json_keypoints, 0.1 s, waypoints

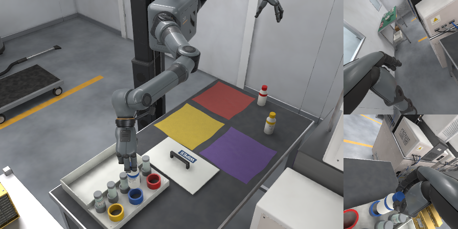R 268 -844 221, -1 1 -100, 43 -90 -1, 19, tips 17 29 123, 25 65 125, 6 63 124, -13 42 57. L 478 266 360, -1 -1 -100, -100 0 1, 96, tips 17 13 122, 29 -106 123, 6 -107 125, -18 -107 121. Base. Camera 700 -1469 1039, -32 71 -63, 91 41 0
{"right": {"points": [269.7, -845.5, 341.0, 260.1, -826.7, 221.3, 276.7, -861.6, 220.8], "thumb": [16.8, 28.6, 123.0], "index": [25.1, 64.7, 124.6], "middle": [5.6, 62.9, 124.5], "ring": [-13.5, 42.0, 56.9]}, "left": {"points": [478.9, 266.6, 479.8, 420.1, 266.1, 360.2, 536.1, 265.8, 359.4], "thumb": [16.9, 12.7, 122.0], "index": [29.1, -106.0, 123.5], "middle": [5.6, -107.0, 124.6], "ring": [-18.0, -107.0, 121.0]}, "base": [0.0, 0.0, 0.000]}

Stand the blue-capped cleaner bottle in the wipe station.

{"right": {"points": [270.3, -844.8, 308.9, 264.1, -833.4, 189.0, 274.5, -855.3, 188.8], "thumb": [17.7, 42.1, 119.6], "index": [24.2, 57.0, 122.5], "middle": [5.6, 55.2, 121.6], "ring": [-13.3, 41.2, 57.6]}, "left": {"points": [478.4, 266.7, 479.8, 420.3, 266.7, 359.8, 536.3, 266.7, 359.8]}}
